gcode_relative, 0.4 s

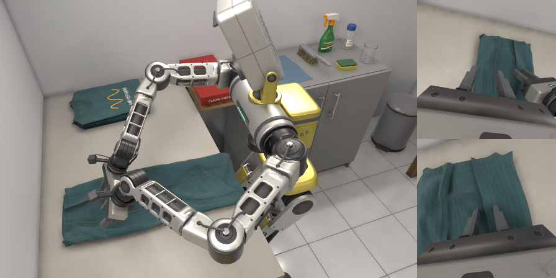R 608 -30 808, 53 6 -84, 12 -99 0, 30. L 587 137 900, 54 -21 -82, -13 -98 17, 43. Base. Camera 423 779 1748, -18 -71 -68, -97 25 -1

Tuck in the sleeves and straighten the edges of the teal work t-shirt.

T1 G91 G1 X0.5 Y-2.1 Z-1.9 A0.0 B0.0 C0.0 S37.9
